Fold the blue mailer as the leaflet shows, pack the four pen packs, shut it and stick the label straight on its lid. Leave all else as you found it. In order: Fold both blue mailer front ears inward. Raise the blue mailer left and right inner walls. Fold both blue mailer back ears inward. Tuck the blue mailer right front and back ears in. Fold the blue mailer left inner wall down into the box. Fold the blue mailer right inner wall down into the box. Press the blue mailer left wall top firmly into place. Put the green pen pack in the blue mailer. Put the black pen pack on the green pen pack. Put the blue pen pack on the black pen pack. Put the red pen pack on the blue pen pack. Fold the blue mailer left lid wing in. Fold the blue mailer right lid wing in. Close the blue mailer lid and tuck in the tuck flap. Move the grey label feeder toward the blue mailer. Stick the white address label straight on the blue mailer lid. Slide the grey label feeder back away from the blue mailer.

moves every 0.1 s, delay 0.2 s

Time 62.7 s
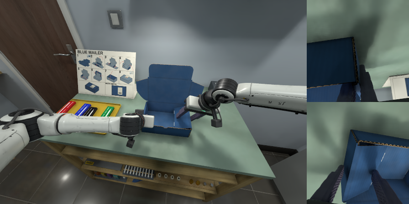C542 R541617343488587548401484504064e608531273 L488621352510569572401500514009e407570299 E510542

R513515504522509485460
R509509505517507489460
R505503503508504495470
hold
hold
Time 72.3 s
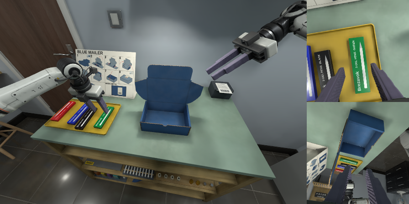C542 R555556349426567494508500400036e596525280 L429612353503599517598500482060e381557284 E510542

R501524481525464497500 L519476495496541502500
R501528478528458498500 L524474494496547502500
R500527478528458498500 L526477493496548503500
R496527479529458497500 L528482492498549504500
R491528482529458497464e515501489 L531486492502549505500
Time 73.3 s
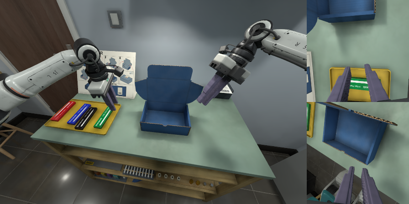C542 R545581334457589484587546519000e604530276 L456596346503598520479520404032e393552296 E510542

R468514505528458498500 L533500495518543514500
R467514506527458498500 L533502496517542516500
R468514507524457497500 L533504498517541518500
R469513509520455495500 L532508500518540521500
R469513511516453493500e468500517 L530513502519537522500
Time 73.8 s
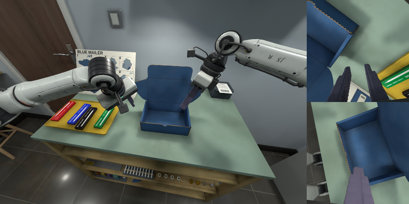C542 R526590337469595502530507595000e599533279 L476597344505585553408524470032e398552300 E510542

R470512513514452492500 L525523507518528519500
R471511515514452492500 L518533513516519514500
R471512516515452492500 L511539516510510507500
R472511517515452492500 L505539518504503502500
R472510519515452492500 L501534517
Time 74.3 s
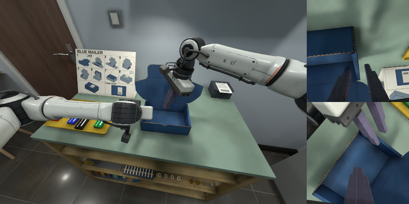C542 R511596344480598505449485584000e579534288 L487610349509570571401500512032e406558303 E510542

R472510520515453492500 L500526514
R473511520513459493500 L499514509
R474511520511466494500 L499505503499500499476
R473510521507480497500
R475508519
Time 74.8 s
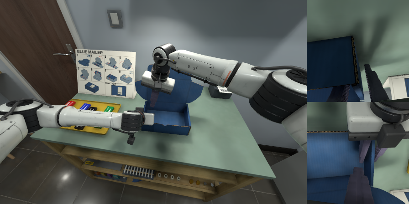C542 R494602356485598516402483511000e559537291 L487622355509570571401500513032e407563302 E510542

R485505511
R495502504
hold
hold
hold
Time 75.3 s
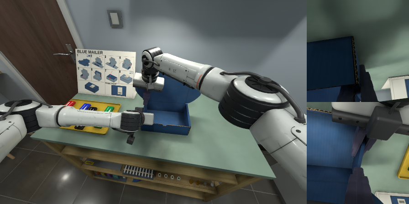C542 R489604360485597517402483509000e546539291 L487622355509570571401500513009e407563302 E510542

hold
hold
hold
R500499500
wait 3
R500507499 L500501500
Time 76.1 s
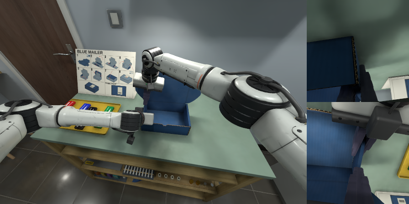C542 R489604360485597517402483510000e547539291 L487622355509570571401500513009e407563302 E510542

R500514499 L500503500
R500518500 L500506500
R500518501 L500509500
R500524501 L500512500
R500527501 L500513500
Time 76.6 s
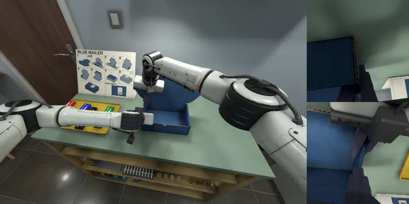C542 R489608361484597518402482509000e547541292 L487622356509570571401500513009e407563303 E510542

R500503503499500500510 L500503502
R500503503499500500505
hold
hold
hold
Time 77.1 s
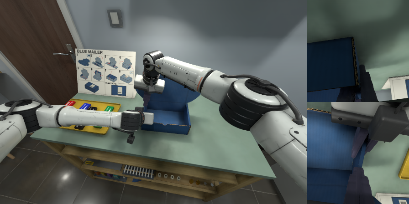C542 R489607361483597517402482510010e547541291 L487622356509570571401500512009e407563302 E510542

hold
R502496499500500498500 L500502500500500500514
R504488496
R513485489 L499498497
R525488482499505501500 L499490493
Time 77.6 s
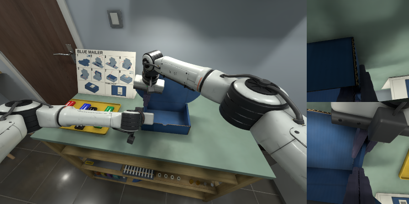C542 R489605360485597517402483510000e548539291 L488622355509570571401500513009e407563302 E510542

R530489478493523504500 L498470485
R530489476487541507500 L497455478
R529489476484550509500 L497452479
R530489478484552510500 L496457485498497498500
R531488479484551510500 L484472491490484488500
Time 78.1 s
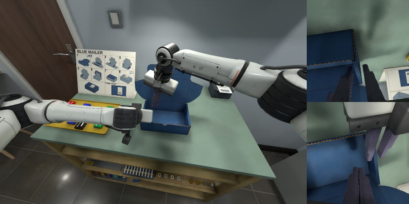C542 R506598347483598510430481568000e571535290 L486602346510570571401501512023e405556303 E510542

R531488480483551510536 L471486496483470477500
R531487483483551510500 L465493499480462473500
R533487485484551509500 L465495500479459474500
R534486487482550508500 L466497501479458478500
R534486489480549507500e527492484 L465499503480457481500
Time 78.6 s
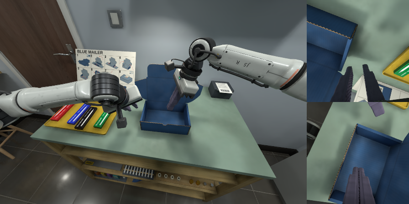C542 R522592338471596504512499599015e594534282 L472596344506586551417533454023e395553297 E510542

R534486492475547504500 L465503505480455484500
R534485494471545503500 L466505507481454487537
R534484496469544503500 L466506509481453488500
R534482498469544503500 L466506509482453489500
R532480501470544502500 L466508508486452492500
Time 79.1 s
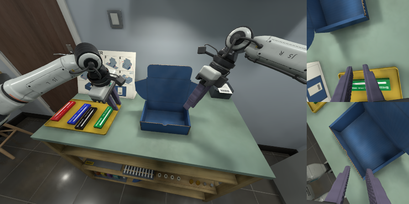C542 R541583334460591488581541542036e604531276 L452597347504598518496518402023e391554294 E510542

R528477506470543502500 L468512508490451494500
R521474512469543502500 L470517508496450494500
R513472518469544502500 L471522508502449496500
R506471522470544502500 L474526507505448497500
R502472524471544502500 L478526506506452498500
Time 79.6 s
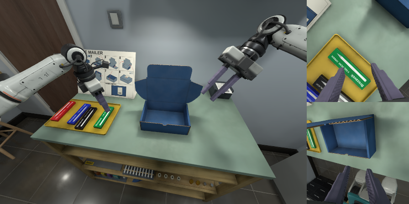C542 R555570338440578480572540443036e600529278 L435605352507599509580499440060e385556288 E510542

R500473526470544502500 L487516504504471499500
R499474525472541502500
R499485515483525501500 L500500500500499500500
R500496505494509501500
hold
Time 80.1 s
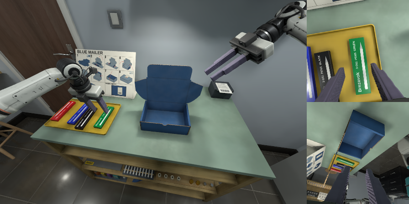C542 R555556350427568493510500401036e590525283 L429612354504598517598500482060e381558283 E510542

hold
R500500500 L503514501500501500500
L506527501
L505529501500501501500
L502523500
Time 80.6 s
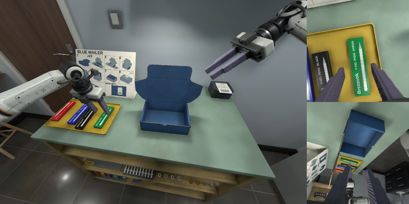C542 R555556351426567493509500400036e590525283 L430620354503599517598500481060e382560283 E510542

L500513500
L500504500
hold
L500500500501500500470
hold
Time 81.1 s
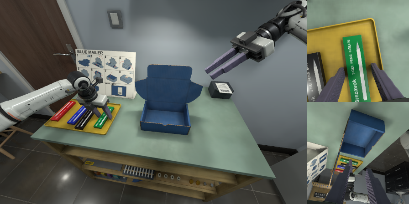C542 R555556351426567493509500400036e590525283 L431625354503599517598500481060e383563283 E510542

hold
hold
hold
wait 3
L500487500
L502473500500503500500
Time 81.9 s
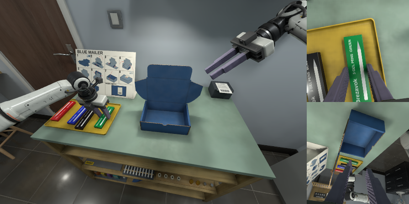C542 R555556351426567493509500400036e590525283 L431625354503598517598501481040e382563283 E510542

L512460498499516500500
L525454496499530500500
L539460494500536500500
L549471492500536500500
L554481491499536500500
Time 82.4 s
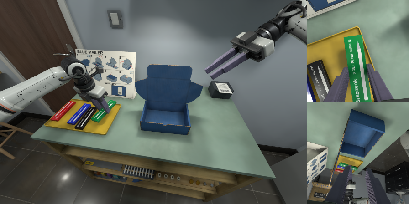C542 R555556351426567493509500400036e590525283 L441605352509598515583500445040e386557289 E510542

L557487491499536500500
L559492492500536500500
L559497494500537500500
L559501495500537499500
L559504496500534499500
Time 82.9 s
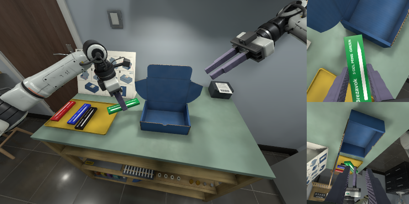C542 R555556351426567493509500400036e590525283 L473598348516599504527500404040e405556303 E510542

L559506496501524499500
L559506497501513499500
L559506497501506500500
L555507497
L534504498
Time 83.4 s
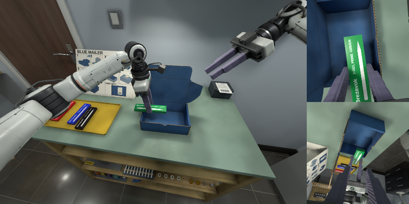C542 R555556351426567493509500400036e590525283 L506601345516599497487499401040e433555311 E510542

hold
hold
L499500501500499499500
L500504500
L500520500
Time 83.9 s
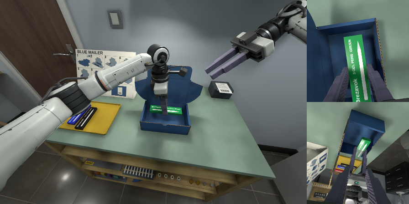C542 R555556351426567493509500400036e590525283 L515602345517599498488500401040e440555311 E510542

L499537501
L499545501
L499543500
L499531500
L500516501500500500514
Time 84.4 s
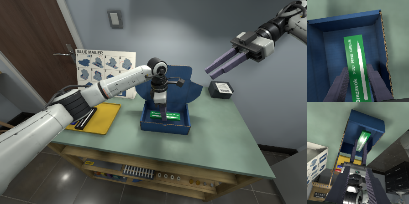C542 R555556351426567493509500400036e590525283 L515621345517599498488500401040e438563309 E510542

L500506500
hold
hold
hold
L500500500
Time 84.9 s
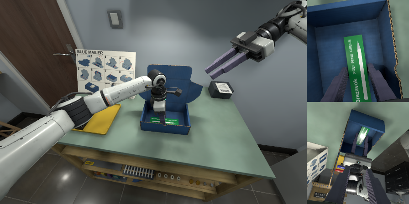C542 R555556351426567493509500400036e590525283 L514625345517599498488500401054e438565308 E510542

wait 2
L500471500
L497444500
L483440501
L466452501500499500500
L449471502500495500500
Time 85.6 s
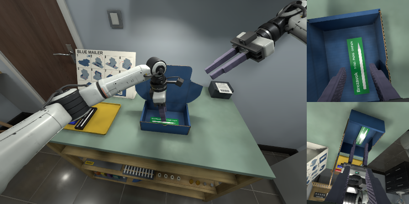C542 R555556351426567493509500400036e590525283 L509604345517599499488501401054e435557311 E510542

L438488502499489500500
L433496502499480500500e446506484
L432499504499472500500
L433502505499468500500
L433504505499468501500
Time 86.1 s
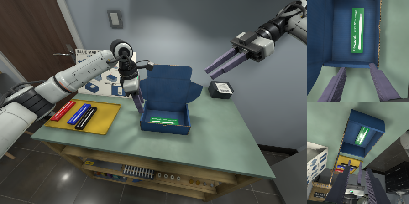C542 R555556351426567493509500400036e590525283 L474598347517598505524500403054e408556304 E510542

L433505505499469501500
L433504505500469500500
L434504506500469500500
L434505506499469501500
L434508506499469501500
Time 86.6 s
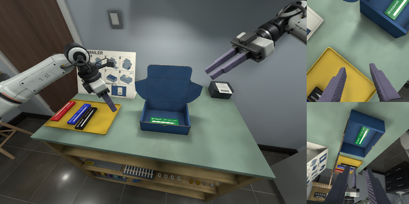C542 R555556351426567493509500400036e590525283 L441600350513598513571500430054e384555288 E510542

L435512506500469500500
L440523505500469500500
L447530504500471501500
L469521502500482501500
L490507501
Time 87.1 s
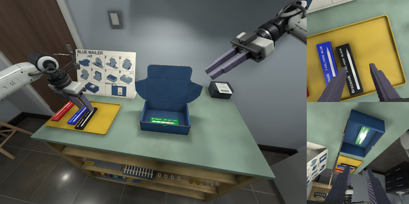C542 R555556351426567493509500400036e591525283 L405611353503599517599500485054e373553274 E510542

L500500500
hold
L501502500
L504516499
L507529498
